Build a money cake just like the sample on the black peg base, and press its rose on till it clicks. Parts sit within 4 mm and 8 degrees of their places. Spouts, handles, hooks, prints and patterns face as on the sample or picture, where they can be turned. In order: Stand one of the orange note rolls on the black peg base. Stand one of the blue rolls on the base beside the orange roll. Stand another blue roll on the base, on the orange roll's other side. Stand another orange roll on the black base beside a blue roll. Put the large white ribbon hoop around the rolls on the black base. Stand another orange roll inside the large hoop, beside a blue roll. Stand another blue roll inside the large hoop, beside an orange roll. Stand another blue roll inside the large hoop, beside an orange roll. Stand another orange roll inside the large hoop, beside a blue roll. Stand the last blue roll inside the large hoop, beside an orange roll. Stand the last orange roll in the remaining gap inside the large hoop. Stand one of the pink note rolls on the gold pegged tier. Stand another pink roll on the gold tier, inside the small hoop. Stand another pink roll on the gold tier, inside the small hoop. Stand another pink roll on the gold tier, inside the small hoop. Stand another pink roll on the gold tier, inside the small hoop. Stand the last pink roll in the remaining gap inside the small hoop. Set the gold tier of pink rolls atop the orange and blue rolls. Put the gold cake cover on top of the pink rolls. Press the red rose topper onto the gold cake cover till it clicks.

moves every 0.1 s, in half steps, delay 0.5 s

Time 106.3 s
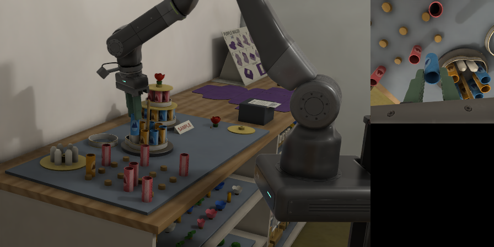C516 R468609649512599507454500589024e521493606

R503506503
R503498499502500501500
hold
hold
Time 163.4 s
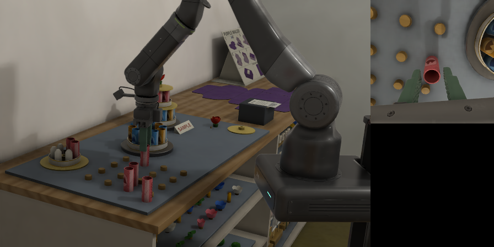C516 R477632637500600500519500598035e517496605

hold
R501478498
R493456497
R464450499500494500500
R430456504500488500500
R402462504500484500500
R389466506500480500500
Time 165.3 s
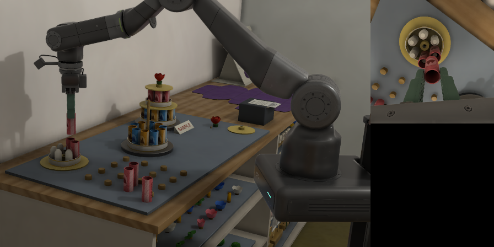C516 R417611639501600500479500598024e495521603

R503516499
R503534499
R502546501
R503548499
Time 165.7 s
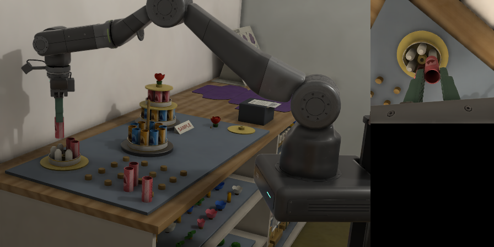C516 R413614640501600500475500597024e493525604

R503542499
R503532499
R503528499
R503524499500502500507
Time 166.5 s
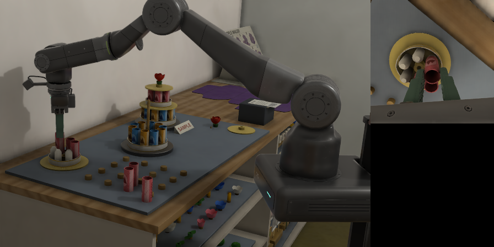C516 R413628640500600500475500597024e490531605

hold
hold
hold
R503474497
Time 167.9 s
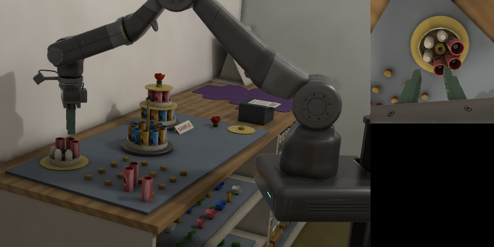C516 R426620628500600500471500596035e498515599

R592506415500490500500
R591506416498490499500
R589506416498490499500
R589506416500490500500
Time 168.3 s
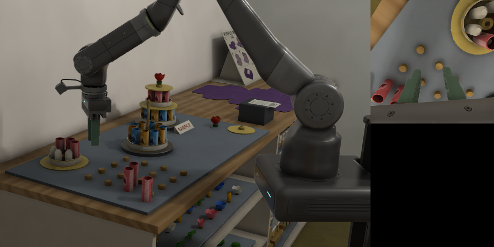C516 R448621607500600500462500593035e511498586

R586506417501490498500
R571504435
R549502454498496499500
R526502476
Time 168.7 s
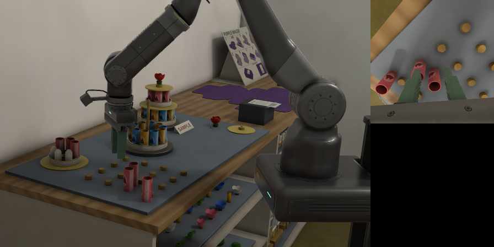C516 R465623591500600500456500590035e518491579

R509500493
hold
hold
hold
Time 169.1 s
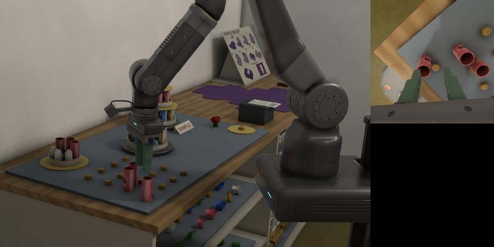C516 R482624574500600501451500587035e528485568

hold
R502514501500504500500
R502530501500506500500
R502536501
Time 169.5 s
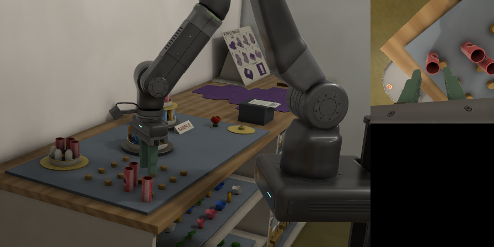C516 R483624574500600500450500587035e529485568

R502530501
R502518501
hold
hold
R500498500500500500486
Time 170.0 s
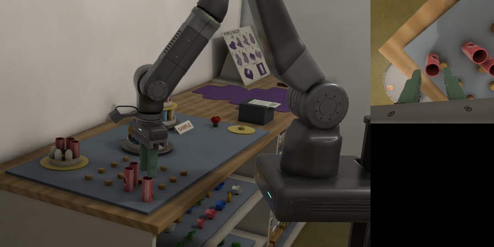C516 R483629574500600500453500588035e524488567

R500498500
hold
hold
hold
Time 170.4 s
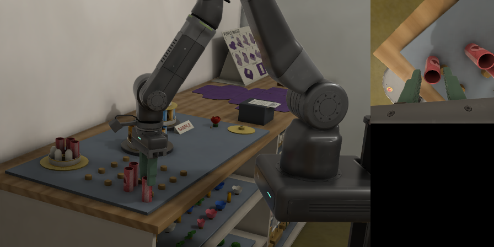C516 R483632574500600500453500588035e522490566

hold
hold
hold
hold
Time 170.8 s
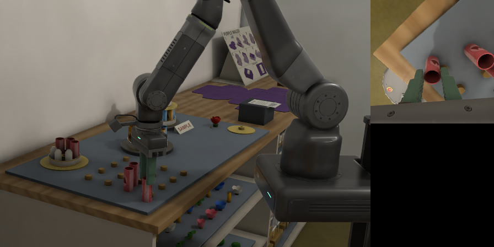C516 R483632574501600500453500588024e522490566

hold
hold
R504500501
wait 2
R502476501
R501452503
R495426507500498500500
R484414515500492500500
R459430536500486500500
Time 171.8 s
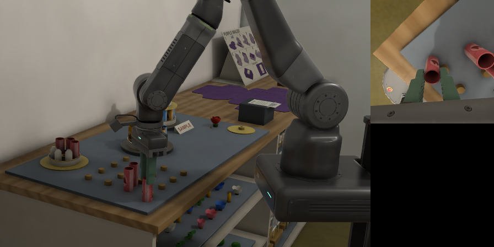C516 R483632574500600500453500588024e522490566

R436458557500482500500
R422484571500480500500
R418496576500478500500
R416502577502478501500
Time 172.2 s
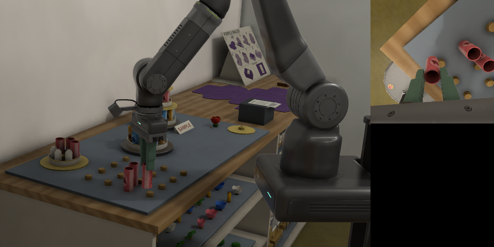C516 R482620575500600500452500588024e530484569

R416504577502478501500
R416504577499478502500
R416502577499478502500
R416502576502478501500
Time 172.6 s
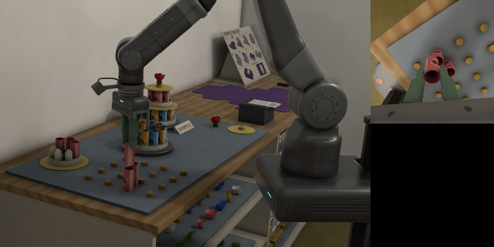C516 R466612589501600500438501579024e527485577

R416502576502478501500
R419502574499480502500
R422502571499482502500
R438502558502486501500
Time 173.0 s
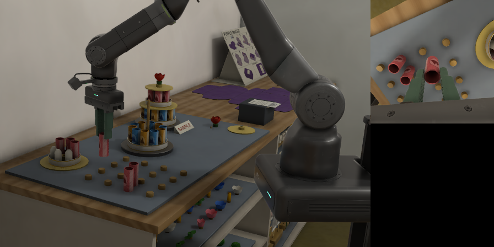C516 R447613606501600499426501567024e514495586

R457500540502492501500
R480498518
R496498505
hold
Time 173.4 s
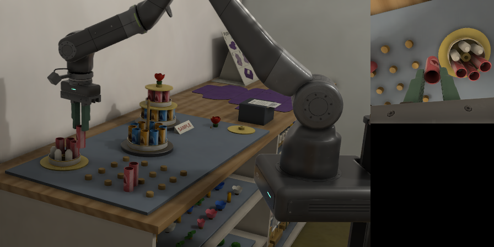C516 R429614622501600499416501555024e503508594

hold
hold
R501498496
hold
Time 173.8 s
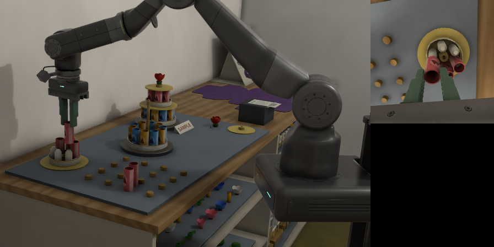C516 R423614628501600500414501552024e499513597

R501496496
hold
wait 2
R501516498
R501534498500498500500
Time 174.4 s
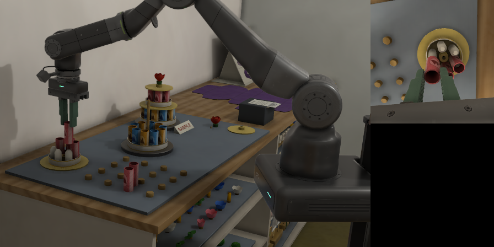C516 R422614628500600500415500552024e499513597

R503548499
R503548499
R503542499
R501534498
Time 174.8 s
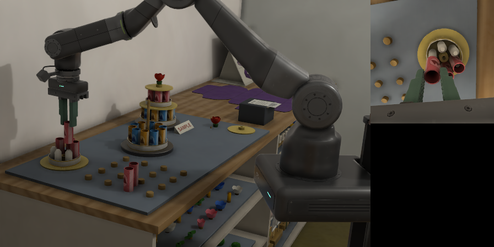C516 R422614627500600500415500552024e499513597

R503528499
R503524499499500502507
R503514499
hold
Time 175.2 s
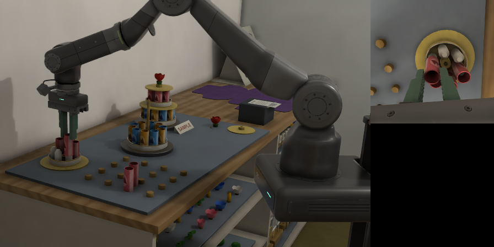C516 R422625627501600500414501551024e496517597

hold
hold
hold
hold
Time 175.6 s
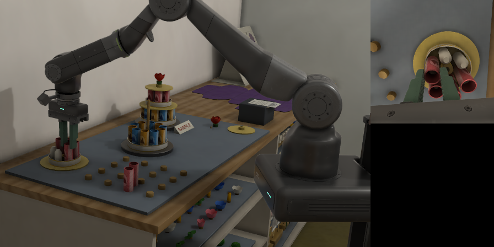C516 R422631627500600500414500551024e494521598

hold
R503478499
R508460495500500500504
R528456476502498501500
R550464457
R571478441500496500500
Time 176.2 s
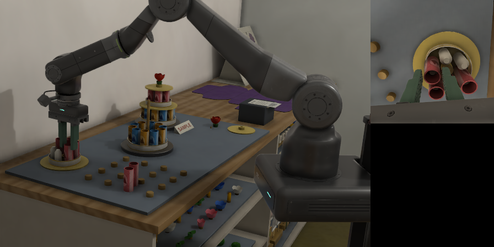C516 R422631627500600500414500551031e494521598

R583494433500494500500
R587502428501494498500
R587502428501494498500
R588502430498494499500
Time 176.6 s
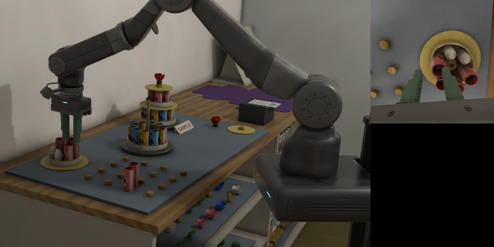C516 R426624624500600500414500550031e497515596

R588502430498494499500
R586502430500494500500
R581504432500494500500
R564502447500494500500
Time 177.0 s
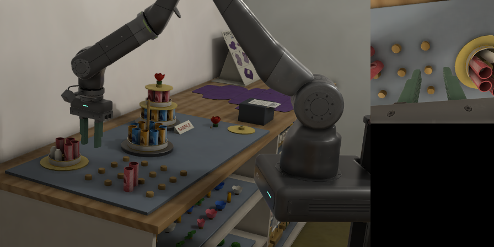C516 R444623610500600501412500547035e507502589

R545502465
R523500483
hold
R503498499
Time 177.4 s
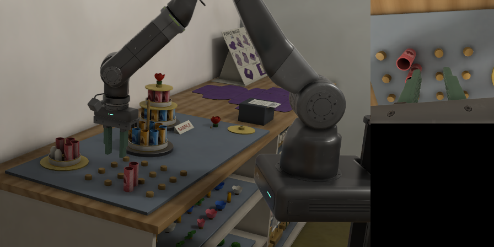C516 R462624595500600500410499543035e516493581

hold
hold
hold
R501498503
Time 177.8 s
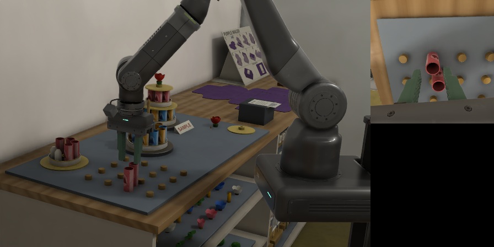C516 R470624588500600500409500541035e521489576

hold
R499500502
hold
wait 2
R502514501
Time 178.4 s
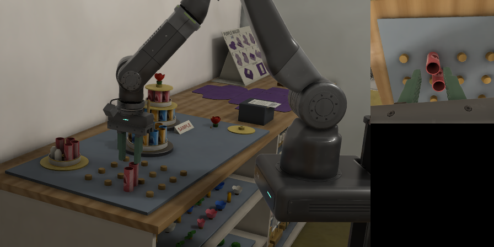C516 R470624588500600500409500541035e521489576

R502530501
R502536501
R504530500
R503516499
hold
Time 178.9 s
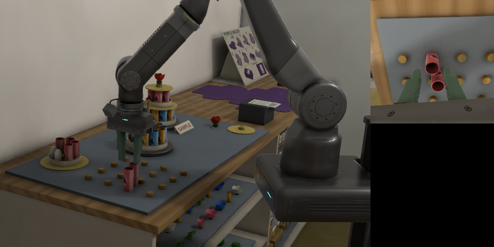C516 R470625589500600500409500541035e521489576

hold
R502498501500500500487
hold
hold
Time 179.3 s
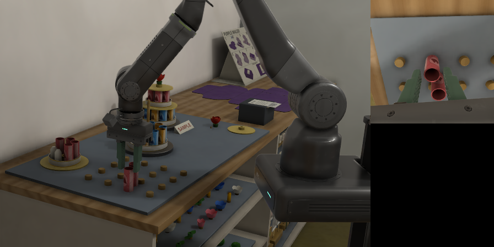C516 R470631589500600500409500541035e516493576

hold
hold
hold
R500478500500500500497
R496458505
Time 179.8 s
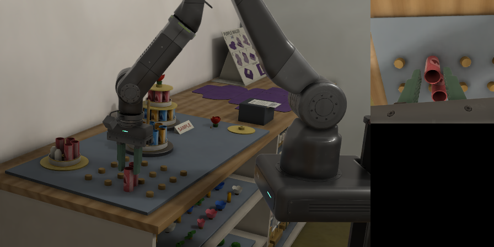C516 R470632589500600500409500541024e516494576

R473454522
R449460541500502500500
R426466556500504500500
R414470566500506500500
R410474571500506500500
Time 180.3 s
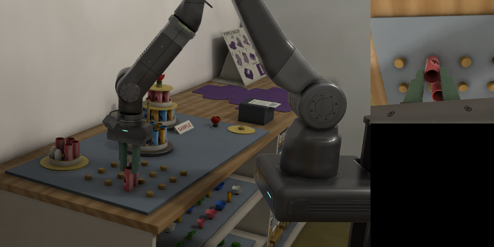C516 R470629589500600500409500541024e519491576

R410474569500504500500
R410474569500504500500
R408474568500506500500
R408474568501506503500
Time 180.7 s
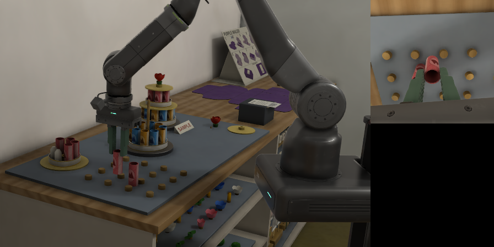C516 R460622596500600500409500542024e517492581

R411474567501506503500
R414478566500506500500
R418488561500504500500
R441508544501504503500
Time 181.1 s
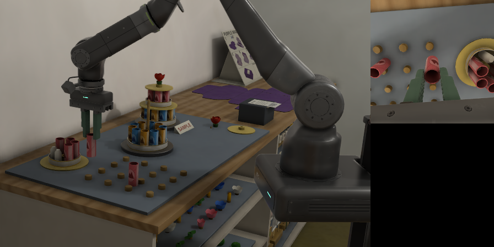C516 R437615613501600500411501546024e506503591

R468524524
R488518508
hold
hold
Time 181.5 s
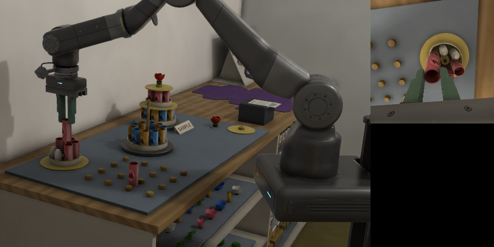C516 R419611626501600500413501550024e498514596

hold
R501498498
hold
R501506498
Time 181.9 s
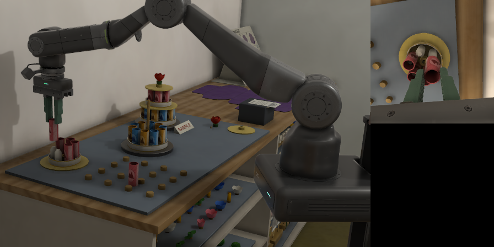C516 R410615633501600500414501551024e492525600

R501522498
R501538496500498500500
R501548496
R503546499
R502538501
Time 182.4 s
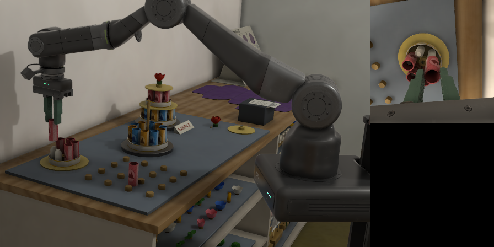C516 R410615633500600500414500551024e492525600

R503530499
R503526499
R503518499500500500507
R503508499
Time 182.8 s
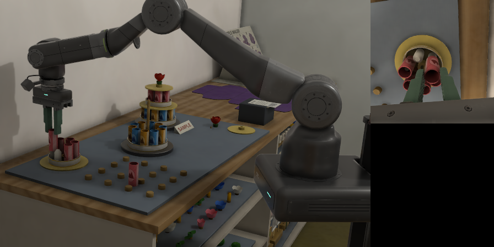C516 R410623632500600500414500550024e490529600

hold
hold
hold
hold
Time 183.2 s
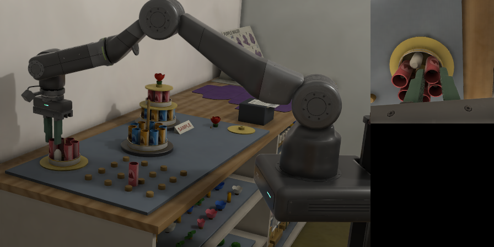C516 R410630633500600500414500550024e488532601

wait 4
R501498496
hold
hold
hold
R505472498
R511448493502504501504
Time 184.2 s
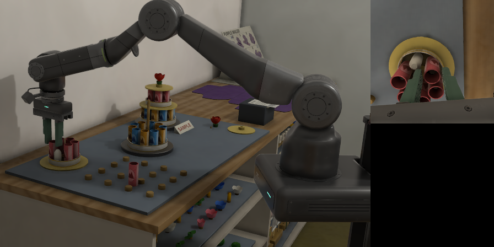C516 R410631633500600500414500550031e488533601

R537442480502516501500
R565454462500530500500
R590474448500542500500
R603496440500548500500
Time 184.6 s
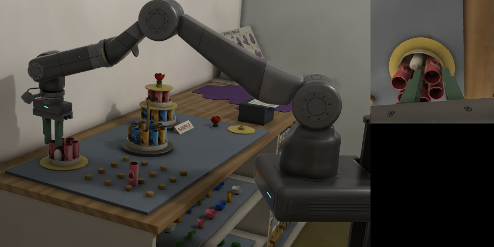C516 R410631632501600500414501550031e488533600

R608506438500550500500
R611508437500550500500
R611510437500550500500
R610510439498550499500
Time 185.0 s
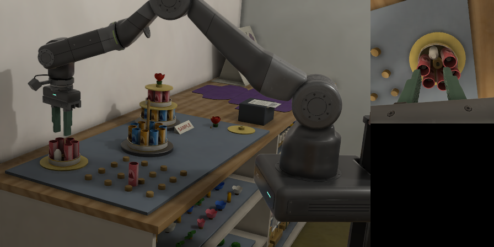C516 R423620625500600500426500567035e498515596

R610508439498550499500
R605508441501546498500
R587508451501536498500
R562506465498524499500
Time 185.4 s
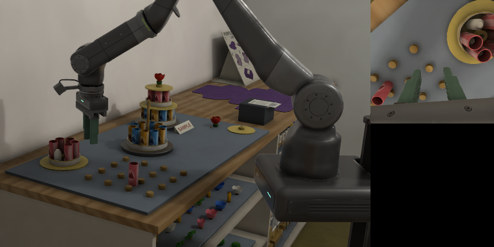C516 R443622614499600501452499588035e507502591

R532502482498512499500
hold
R502498501
hold
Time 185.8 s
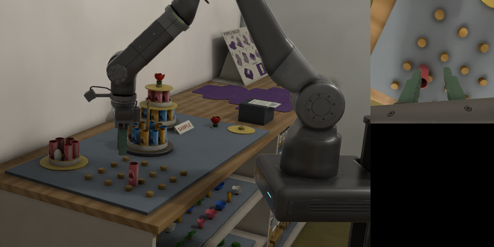C516 R468624600500600501488499599035e520490583

hold
hold
R500516500
R500532500
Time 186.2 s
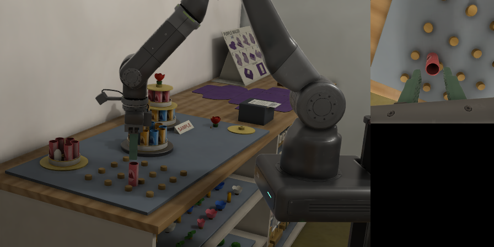C516 R472625598500600500493500600035e521489582

R502536501
R504528500
R503516499
hold
hold
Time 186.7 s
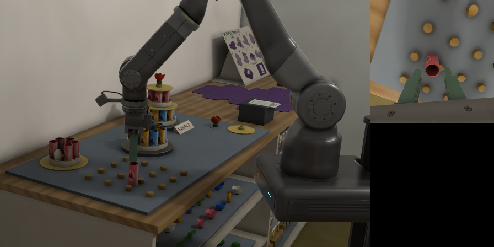C516 R472628598500600500493500600035e519491582

R502498501500500500487
hold
hold
hold
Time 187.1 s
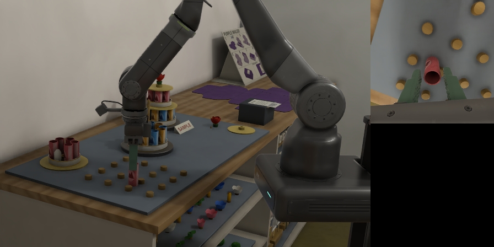C516 R472632598500600500493500600035e516494582

hold
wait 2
R501498498500500500497
hold
hold
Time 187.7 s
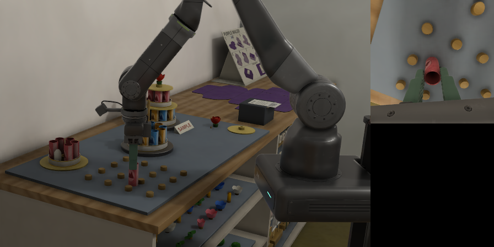C516 R472632598500600500493500600024e516494582

hold
R502478501
R494456504500502500500
R468450518500508500500
R439456533500516500500
R413464544500524500500
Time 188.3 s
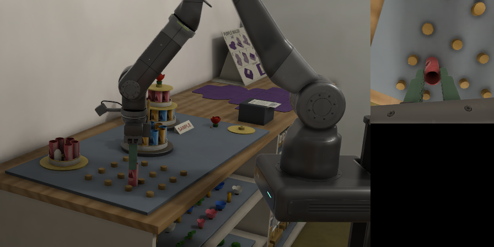C516 R472632598500600500493500600024e516494582

R400466550500530500500
R397468553502532501500
R397468553501532503500
R398468551499532502500
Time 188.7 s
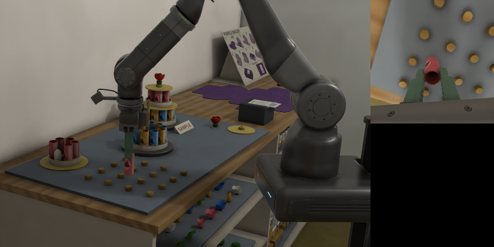C516 R465623602500600500499500600024e518491584

R397470553500532500500
R398474551502530501500
R405484548501530503500
R432504534501524503500
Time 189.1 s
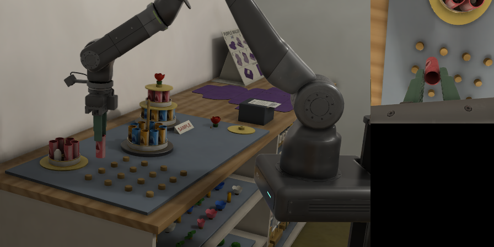C516 R442616613500600500522500598024e510499589

R461522520499514502500
R485518507499506502500
hold
hold
